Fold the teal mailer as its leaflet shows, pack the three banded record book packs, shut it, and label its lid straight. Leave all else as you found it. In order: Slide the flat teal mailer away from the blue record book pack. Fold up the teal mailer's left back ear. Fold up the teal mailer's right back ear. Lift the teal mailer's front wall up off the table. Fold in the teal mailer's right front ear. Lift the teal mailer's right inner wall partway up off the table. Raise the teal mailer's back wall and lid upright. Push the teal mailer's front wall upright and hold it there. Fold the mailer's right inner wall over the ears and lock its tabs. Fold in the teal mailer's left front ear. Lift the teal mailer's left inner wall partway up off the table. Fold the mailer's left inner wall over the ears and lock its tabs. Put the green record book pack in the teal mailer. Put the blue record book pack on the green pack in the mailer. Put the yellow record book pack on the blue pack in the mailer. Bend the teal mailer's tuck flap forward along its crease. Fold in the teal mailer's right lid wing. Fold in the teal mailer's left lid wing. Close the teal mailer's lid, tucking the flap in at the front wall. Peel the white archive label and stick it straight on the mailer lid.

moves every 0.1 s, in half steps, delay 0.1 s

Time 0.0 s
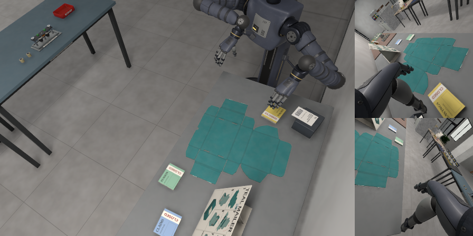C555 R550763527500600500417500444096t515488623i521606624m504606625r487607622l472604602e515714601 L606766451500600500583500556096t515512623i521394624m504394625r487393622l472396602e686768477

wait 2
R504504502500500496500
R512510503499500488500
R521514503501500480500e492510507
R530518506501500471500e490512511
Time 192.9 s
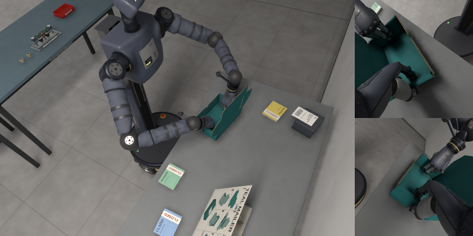C555 R510804436502600499564499577003t515534624i522552625m506551624r490544555l478542550e421750390 L548805478527591532558458570016t516463622i523433624m506432623r490459564l479461558e534747553

Lt504467483i499513496m499512496r500500497
Lt505467482r500500497l501499498
Lr500500497l500500498
Lr500500497l500500498
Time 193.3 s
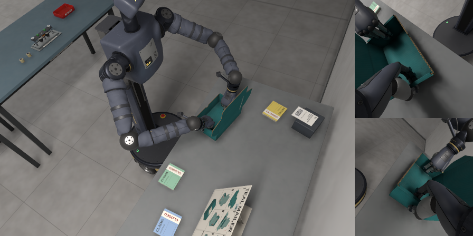C555 R510804436502600499564499577003t515533624i522552625m506551624r490544555l478542550e421750390 L548805479527590533559457569007t516461622i523440623m506438622r490456563l479460556e534747553

Lm500509497r500500497l500500498
L500504496t504468482r500500497l500499498
hold
Lr500500498l500499498
hold
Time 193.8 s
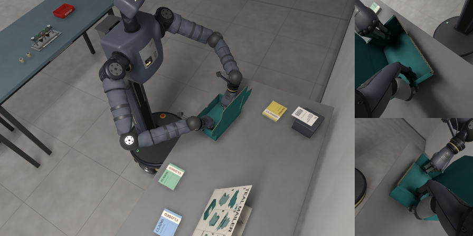C555 R510804436502600499564499577003t515533624i522552625m506551624r490544555l478542550e421750390 L548805479527591532559458569006t516460622i523440623m506438622r490455561l479459553e534747553

hold
L499506493500500500500t503471485i499508498m500508498l500499499
L499508493498500504500t502478490i499504499m500504499r500501498
L499510493496500505500t501484494i500501500m500501501
L499510493496500503500t500488496i500499500m500498501
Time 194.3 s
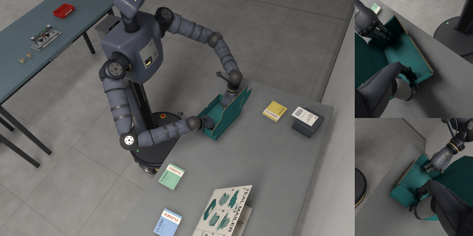C555 R509804435502600499564499577003t515533624i522552625m506551624r490544555l478542550e421750390 L548805478526592531560460570007t516460622i523439623m506438622r490454560l478458551e533747553

Lt500490497i500497501m500496502
Lt500492497i500497501
Lt500493498i500497501m500499500
Lt501494498i500499500r500501499
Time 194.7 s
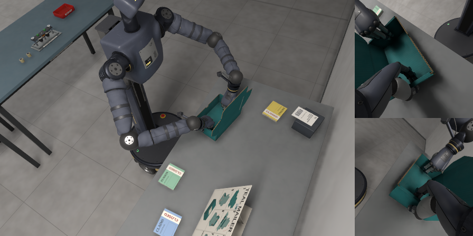C555 R509804435502600499564500577003t515533624i522552625m506551624r490544555l478542550e421750390 L548806478525592529560461570011t515462623i523437624m506435624r489454559l478458551e533748554

L500506496t501495499m500499500
L500506496t501496499r500501499
L500506496i500499500r500501499
L500506496t500496499
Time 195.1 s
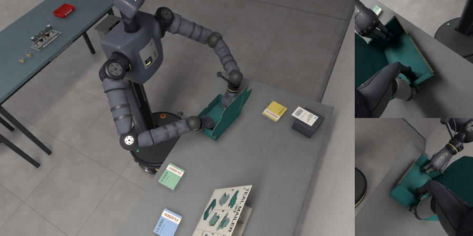C555 R509804435502600499564500577003t515533624i522552625m506551624r490544555l478542550e421750390 L548806478525592529560462570013t515463623i523436624m506434624r489455558l478458551e533748554

Lr500501499
R502502496500500500500 L502502496
Lr500501499
hold
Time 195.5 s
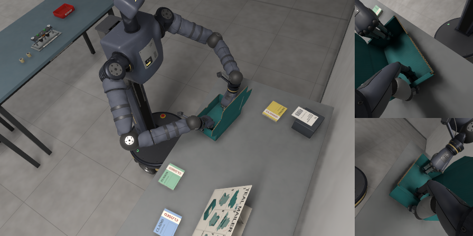C555 R510804435502600498564501577003t516533624i522552625m506551624r490544556l478542550e421750390 L548807478525592529560461570014t515463623i523435624m506434624r489455557l478458551e533748554

Lr500501499
hold
R498508499502500501500t504535483i497484492m498486492
R493522501503500504500t503528488i498488494m499489494 L501504498m500499500
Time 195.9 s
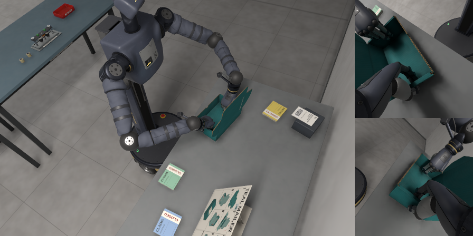C555 R510804435502600499564500577003t515533624i522552625m506551624r490544556l478542550e421750390 L548807478525592529560461570014t515464623i523435624m506434624r489455557l478458551e533748554

R488532501504502506500t502522492i499491496m499492496 L499508497
R488534501t501519494i499493498m498494498
Rt501516495i499495498m498496498 Lr500501499
Rt501515496i499496499m498497499
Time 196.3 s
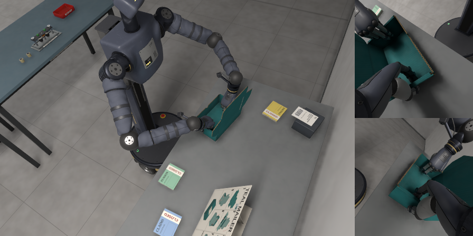C555 R510804435502600499564499576004t515532624i523551625m507550623r490544555l478542550e421751390 L548807478525592529560461570015t515464623i523435624m506433624r489455557l478458551e533748553

Rt501513496
Ri499497499m499498500
Rt501512497
Rt501511497
Ri500497499
hold
Ri499498499m500498499
hold
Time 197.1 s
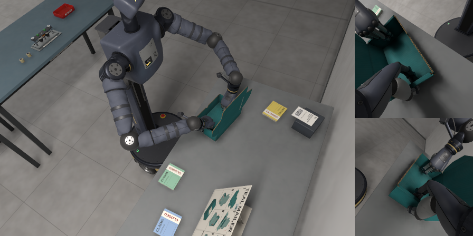C555 R510805435501600499564500577005t515531624i523552625m506551624r490544554l478542550e421751390 L548807478525592529560462570015t515464623i523435624m506433624r489456556l478458551e533748553

Rt501511498i499498499
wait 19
L500502500t500497499i500499500r500501500l500500501
L500500500t500504501i501498501m500499501r501503504l501502503
L502494496496498505500t500510501i501496501m500497501r501505506l501502507
L501486494488498510500t500510501m500498501r500502506l501502507
L504484497485498513500t500509500r500501504
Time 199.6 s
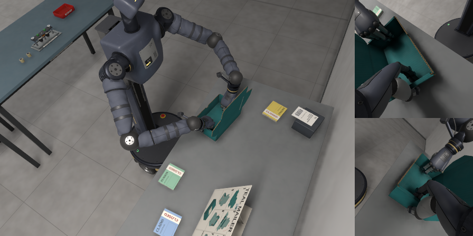C555 R510805435501600499564500577005t515531625i523552625m506551624r490544554l478542550e421751390 L547806477524593528561463571021t515468624i524432625m506432625r490458560l479460554e533748554

L506484501485500513500t500503500i500501500m500501500r500500504l500500502
L507486504484500514500i500501500m500501500r500501504l500500501
L509486504483498516500t500497500i500503500m500502500
L511492505480498517500t501492498m500503499r500501499
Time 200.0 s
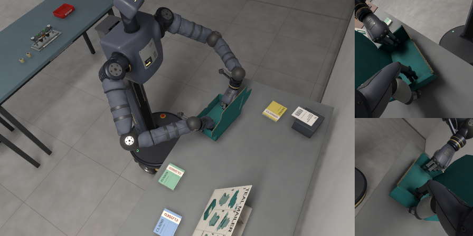C555 R509805435501600499564500577005t515531625i523552625m506551624r490543554l478542550e421751390 L547803477515597517563477574029t515476624i524432625m506431625r490459567l479461559e533749558

L513498506477498520500t501482495i499507498m500508497r500501496l500500498
L512504508473498523500t502473490i498513496m499513495r500500497l501500497
L507506504476500522500t503475490i498513496m499512495r500500497
L503512499484500514500t503476489i499510496m500509496r500500497l501499498
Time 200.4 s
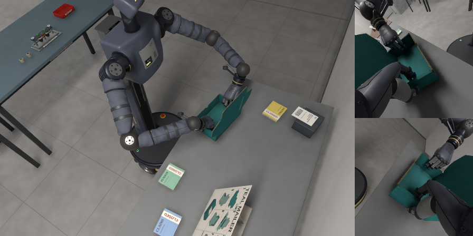C555 R510805435501600499564500577005t515531625i523552625m506551624r490543554l478542550e421751390 L548802478501600501564498576007t516462621i523440623m506440622r490459565l479461557e531751563

L500520496492500507500t503475488i499509497m500510496r500500497l501500498
L500524496499500502500i499511497m500511496r500500497l500500498
L498530495504500500500t503478490i499509497m499510496r500500497l500500498
L498536495507500499500t502482493i499507498m499508498l500500498
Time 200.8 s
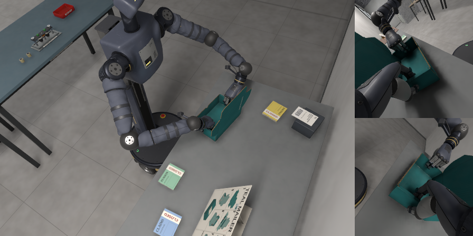C555 R510805435501600499564500577005t515531625i523552625m506551624r490544554l478542550e421751390 L548802478495600493565509576004t516460621i523442623m507441622r490458562l479460555e529753564

R489532499 L496542494507500499500t501487496i499505499m499505499r500499497l500499498
Lt500491497i499502499m500503499l500499498
R489532499 L497540496t500493498i499500500m500501500r500499498
Lt500496499i500498501m500498501r500500498l500499499
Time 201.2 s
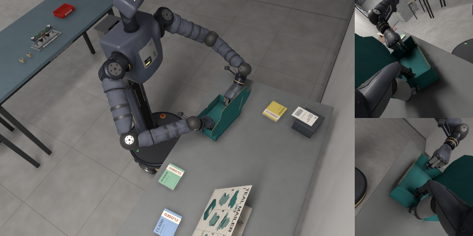C555 R509805435501600499564500577005t515531625i523552625m506551624r490544554l478542550e421751391 L548803477498600494565506576005t516463622i523443623m506443622r490457557l479459552e529753563

Lt500496499i501497501
R489530499t501508498m500499500r500500501 L499532502t500496499i501498500
R489520499t500503500i500499500 L501522503t500497500i500501500m500501500r500500501
R490504497t500499500i500501500m500501500r500500501 L501506503t500499499i499501499m500500499l500501501
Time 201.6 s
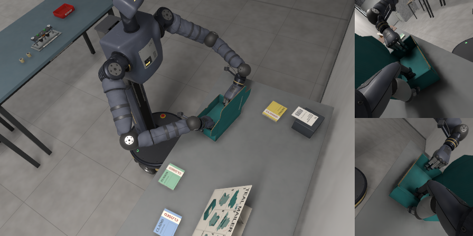C555 R509805435501600499564500577005t515531625i523552625m506551624r490544554l478542550e421751390 L548804476499600494565506576011t516467623i523441624m506441623r490456555l478458551e529753563

R492464498t500498500i500502500m500502500r500499500 L501466503505498504500t500501499i499499499m500498499
R492424494504504500500t501500499i500499499m500499499r500500499 L505424504503496504500t500499499i499500500m500500499
R485410477503514499500t500499500i500500499m500500499r500500499 L516414512503484508500t500502500i500498500m500498500r500500501e520462519
R468428460500526500500t500496500i500503500m500503499 L527436522505472513500t499502502i502493502m500495503r500504510l501502508
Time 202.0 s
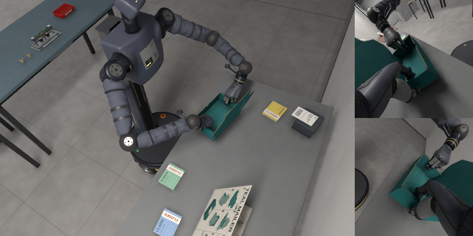C555 R508797435500600500565500576009t515529625i523554625m506554625r490543555l478542550e420748388 L548796477497600496564505576012t516467622i522440623m506439623r490456556l478459552e531751564

R458454444499534502500t500489500i500515499m500514498r500498504l501498504 L541462531506466514500t500496500i501501500m500503500r500503509l501501507
R454474431499538502500t500498500i498503498m500502496l500499503 L548480534506464514500t502481494i499516496m499518494r500501504l501500503
R450482424498540504500t500493499i497501496m499498494r500498507l501498506 L554488540507462512500t504468485i496530492m498533488r500500497l501499498
R446484420496540505500t500488500i496495497m498491494r500499504l501499503 L559492547508460511500t504471485i495535491m497539486r500500497
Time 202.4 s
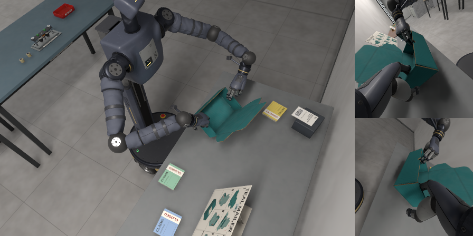C555 R502785427501600502580498560049t515523625i526585626m508589628r490542558l478540553e409741383 L552785480486599496546510588028t516461622i526420627m509416629r490459564l478461558e533746568

R439486410495542502500t500480500i496496498m497491494 L572494562511456510500t502485491i494539490r500500497l501499498
R505504507500494500500t500476500i494492503m495487496r500500502l500500502 L497502501499504497500t500499499i493536493m494541489l500500499
Rt500476498i492493508m494485500 Lt497518510i490536498m492540494r500500501l500500501
R507506504508496493500i494500505m494487501r500500502 Lt496537514i495510499m495516496r500501504l500500503
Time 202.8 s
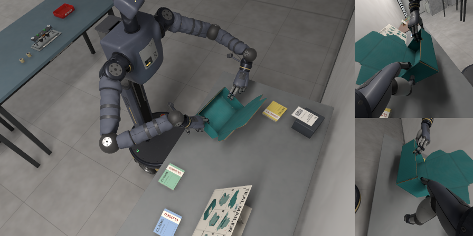C555 R498782423497600499587503550090t515504625i525607619m509611622r490541562l478539557e406739382 L552782479482598495536511593003t519436609i529420626m512415628r490459560l479460555e533746569

Rt500493499i500498503m496493502r500500502l501500502 Lt499537510i499495500m498500498r500500504l500500503
Ri500492503m497490503r500500502 Li499495500r500500503
Ri501490503m498491503r500500502 Li498499500m498505498r500500502l500500501
Ri501493502 Li498503499m497510497
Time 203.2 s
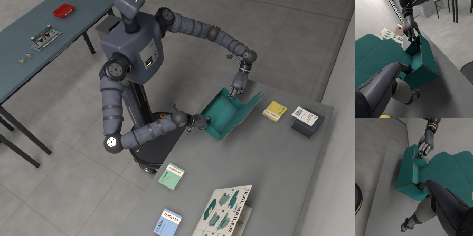C555 R500782424499600502585499552096t515488623i522608623m504604623r490541565l479539559e406740383 L552783479481598494539513591044t515478624i525420626m508416627r490460565l479460558e532747569

Ri501494502m499495502 Li498506499m497513497l500501501
Rm500497502 Li498508499m498516496
Li498509499m499518496
Rm500498501 Lm499519496
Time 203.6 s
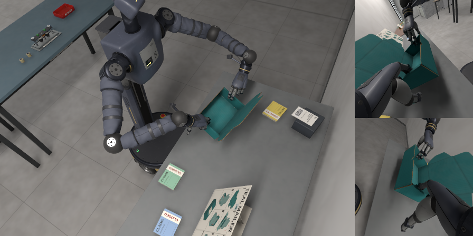C555 R500782424500600503586499552096t515488623i523605625m505602626r490541566l479539559e406740383 L552783479481598494539513591050t515482624i524419625m506415626r490460566l478461559e532747569

Li499509499m499520495
Ri500494502m499498500 Li499509499m499520495
Rm499498500 L509504509503498499500i499509500m499521495
Ri500493502 Lm499521495
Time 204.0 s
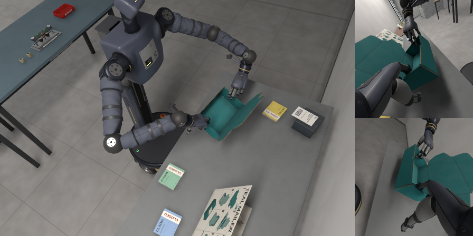C555 R500782425500600503586499552096t515488623i524607624m506604626r490541566l479539559e406740383 L552783478481598494539513591047t515482624i523423625m506418626r490460566l478461559e532747569

Ri500491503 Lm499521494
Ri499490503 Li500507499
R493508492497500496500t500499500i499491503m499498500 L505510512498496495500t500494500i500502499m500506498
R486522491490496488500 L496524518493492488500t500489500i501500500m500502499
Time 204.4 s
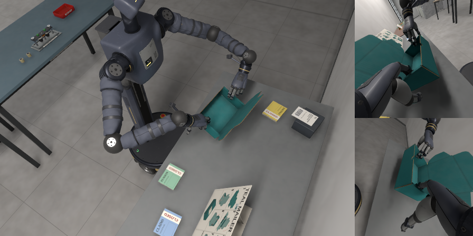C555 R500782425500600503586499552096t515488623i525607624m506606625r490541566l479539559e406740383 L551783478481598494539513591044t515482624i523425626m506422626r490460566l478461559e532747568

R482532491484494483500i499491503 L485534522488490483500t500489500m500501499
R480536495483494480500i498490503 L478538523485490481500t500498500i499503500m500504499e470514566
R482538496483494480500i498490503 L476540522484490479500t501492497i498511498m499512497r500500499l501500499
R482540496483492480500 L475542519484490479500t502478492i497519497m499520496r500500497l501500497
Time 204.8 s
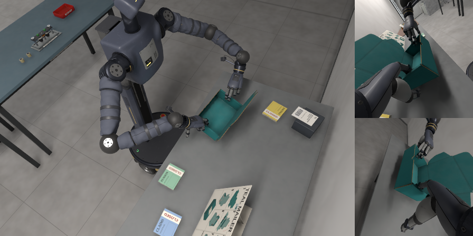C555 R498788424510599493583495555096t515488623i524606624m506606625r490541566l479539559e400741383 L548789481491598485536517592040t516472624i525419626m507414626r490460566l478461559e528750578

R483538494483492480500 L476542517483490480500t504467485i497525495m499526493
R483536494482494482500m499498501 L480540519485490481500t503476488r500500497l501500497
R485532490484496483500 L484538519486492482500t501486493i498523494m499523493r500500497l501499498
R485526490486496487500 L489532517490494484500t501493498m498522493r500500497l500499498
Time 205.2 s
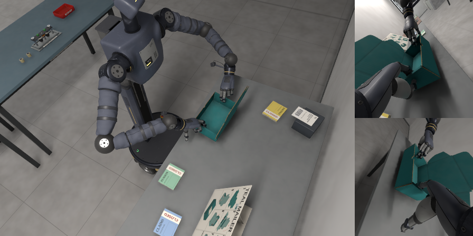C555 R496796424524596482579492561096t515487623i524608623m506608625r490541566l479539559e394743385 L542797482505596473533524591004t518446614i524429625m507424625r490460563l479461556e520754589

R487522489490496488500i498488504 L495526515493494488500t501493497r500500497l500500498
R490516488493498492500m499495501 L499520515494494490500t501491495r500500497l500500498
R492512489495500496500i498486504 L503514512l500499498
L507510512500496496500r499499498
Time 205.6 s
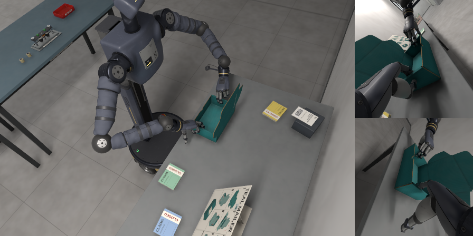C555 R494800424532592476576490564096t515487623i524609623m506608625r490541566l479539559e390745386 L538801483514593466533528590004t518446615i525430625m507425625r491460559l479460553e515755594

Ri498486504m499494500 Ll500499499
Ri499487504 L511506510r500499499l500499499
Lr500499499
R495504491i499485504m499494501 L510506507t501495497i498511497m499512496
R498504495 L507506504t500499500i500501500m500501500r500501500l500501500
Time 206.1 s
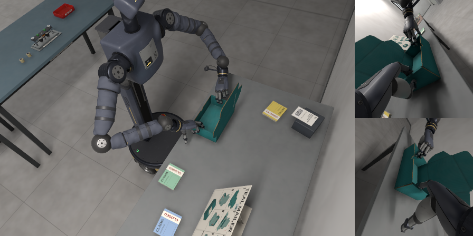C555 R494800424533591476576490564096t515487623i524608623m506607625r490541566l479539559e390745387 L538802484515592465533529590003t518446615i525430625m507425625r490459557l478458551e514756595

R503504499i498485504 L506506501t500501500i500499500m500499500r500501501l500501501
R504502502 L504504500t500503501i500499500m500499500
R505502504i499492502 L501504498t500505501i500498500m500499500
R507502508i500496501m501501500 L499502497t499515505i500495500m499496500r500500502l501500501
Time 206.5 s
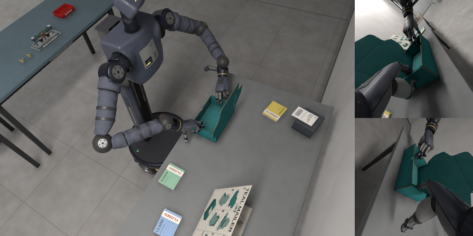C555 R495800425532591475576490564096t515487623i522599626m505603626r490541566l479539559e391746387 L538802483516593466532528590008t518447615i525427626m507421626r490460557l478459552e515756595

R508502511m501504500 Lt498531508i499485499m499486499r500501503l500500503
R508500511i501501499 L497498496t498534508i499487500m499485499r500499504l500501503
R506498510i501508498 L497498496t499526504i499494500m500493499r500500504
Ri501510497 Lt499515501i500501500m500502500r500500502l500500502
